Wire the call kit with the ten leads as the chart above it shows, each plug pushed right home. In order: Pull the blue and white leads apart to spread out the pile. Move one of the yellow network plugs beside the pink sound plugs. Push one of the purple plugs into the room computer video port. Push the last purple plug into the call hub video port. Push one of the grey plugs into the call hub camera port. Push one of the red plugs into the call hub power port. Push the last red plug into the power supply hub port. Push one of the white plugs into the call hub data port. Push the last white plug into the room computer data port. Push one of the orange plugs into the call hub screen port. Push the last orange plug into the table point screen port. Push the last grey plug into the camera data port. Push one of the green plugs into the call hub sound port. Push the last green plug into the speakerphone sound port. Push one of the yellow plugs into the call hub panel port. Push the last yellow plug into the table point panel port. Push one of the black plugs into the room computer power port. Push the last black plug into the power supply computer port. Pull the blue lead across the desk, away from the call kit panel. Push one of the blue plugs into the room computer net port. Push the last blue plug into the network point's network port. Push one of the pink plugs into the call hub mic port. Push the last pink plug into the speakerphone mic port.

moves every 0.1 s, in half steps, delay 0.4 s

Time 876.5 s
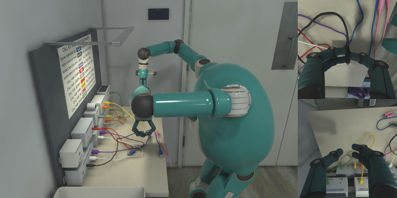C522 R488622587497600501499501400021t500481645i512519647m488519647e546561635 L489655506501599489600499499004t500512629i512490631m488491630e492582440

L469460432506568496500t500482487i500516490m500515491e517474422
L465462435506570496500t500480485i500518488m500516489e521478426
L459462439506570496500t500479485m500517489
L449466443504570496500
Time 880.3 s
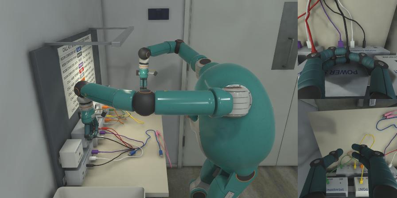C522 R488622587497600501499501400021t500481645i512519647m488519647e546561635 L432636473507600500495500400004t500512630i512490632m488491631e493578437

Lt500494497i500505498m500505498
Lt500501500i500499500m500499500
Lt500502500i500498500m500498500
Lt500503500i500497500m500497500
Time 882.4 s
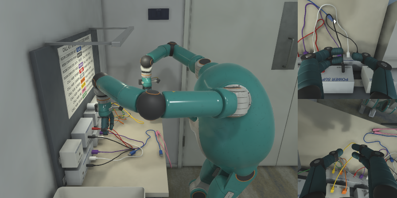C522 R493631567498600500536501407021t500481645i512519647m488519647e534564631 L454626469504600499497500400018t500518630i512483630m488482631e499570415

R499548422500448498500 L548498487
R495550422500448498500 L518498496
R493550424500448500500
R491548424500450500500
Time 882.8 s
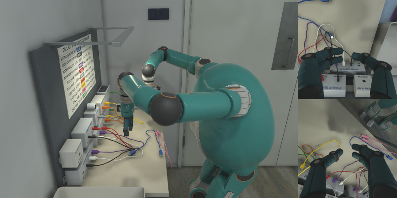C522 R496639549499600500569501428021t500481645i512519647m488519647e520570621 L476624463498600500500500400018t500518630i512483630m488483631e509566398

R493544430500466500500
R495540438e469524438
R497526460
R498508484
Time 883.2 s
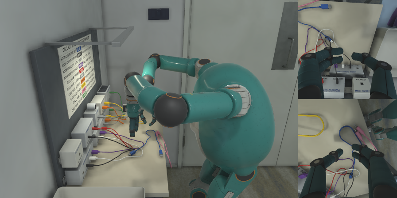C522 R495650532501600501591500460021t500481645i512519647m488519647e507579607 L480624462498600500500500400018t500518630i512483630m488483631e512565394

hold
hold
hold
R500500500500498500500
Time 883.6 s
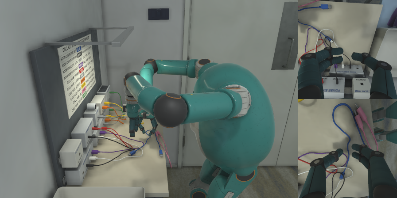C522 R494657521501600501595500469021t500481645i512519647m488519647e500584594 L480624462498600500500500400018t500518630i512483630m488483631e512565394

hold
R500500500500500500500
hold
Lt500504505i500496505m500496505
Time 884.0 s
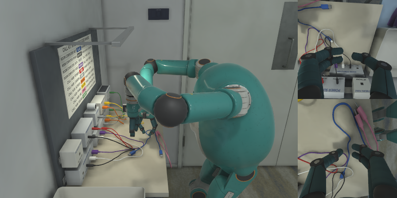C522 R494657521500600501595500469021t500481645i512519647m488519647e500584594 L480624462498600500500500400018t500518630i512483630m488483631e512565394

Lt500520514i500480514m500481514
Lt500539517i500460517m500460517
Lt500547510i500456511m500456510
Lt500536502i500464502m500464502
Lt500520498i500480498m500480498
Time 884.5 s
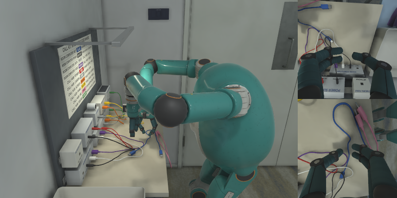C522 R494657521500600501595500470021t500481645i512519647m488519647e500584594 L480624462498600500500500400024t500521633i512480634m488480634e512565394

Lt500508498
hold
R500502500 Lt500498500i500502500m500502500
R500518496500502500500 Lt500489500i500511500m500511500
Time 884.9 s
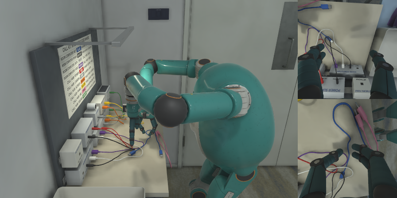C522 R494657521500600501595500470021t500481645i512519647m488519647e500584594 L480624462498600500500500400122t500570647i512432648m488431648e512565394

R500538492500504500500 Lt500488500i500511500
R500544492 Lt500490499i500510499m500510499
R498538496 Lt500493499i500510499m500509499
R500524498 Lt500494500i500511500m500510500
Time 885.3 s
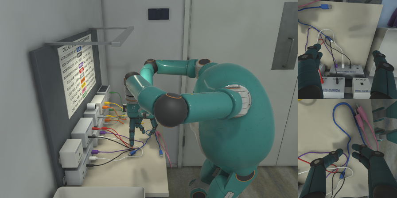C522 R494657521500600501595500470021t500481645i512519647m488519647e500584594 L480624462498600500500500400126t500573646i512429647m488428647e512565394

R500508500 Lt500495500i500512500m500511500
Lt500494500i500512500m500512500
Lt500493500i500512500m500511500
Lt500492500i500512500m500511500
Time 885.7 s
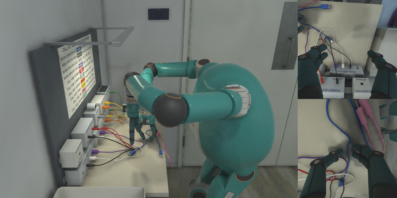C522 R494666520501600501595500468021t500481645i512519647m488518647e500590592 L480624462498600500500500400099t500559646i512444647m488443647e512565394

Rt500504500i500495500m500495500 Lt500491500i500512500m500512500
Lt500491500i500512500m500512500
Rt500504500i500495500m500495500 Lt500491500i500512500m500512500
Rt500504500i500495500m500495500 Lt500491500i500512500m500512500
